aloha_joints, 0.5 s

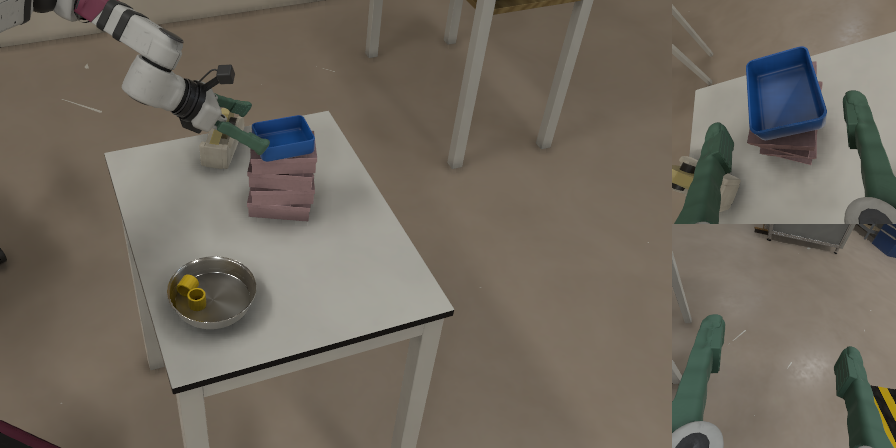R joints -12 30 93 -89 30 -69, 449 -266 135, 84 40 -37, 44 -90 2, 100. L joints -14 82 103 -153 53 76, 401 575 206, 59 56 -59, 69 -72 0, 100. Torso joints 728. Camera 962 -435 1071, -26 68 -69, 91 40 5
[-0.248, 1.437, 1.792, -2.675, 0.922, 1.329, 1.00, -0.204, 0.531, 1.630, -1.557, 0.515, -1.201, 1.00, 0.728]

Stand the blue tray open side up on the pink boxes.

[-0.528, 1.913, 2.132, -2.703, 0.981, 1.959, 1.00, -0.205, 0.532, 1.635, -1.566, 0.514, -1.190, 1.00, 0.728]
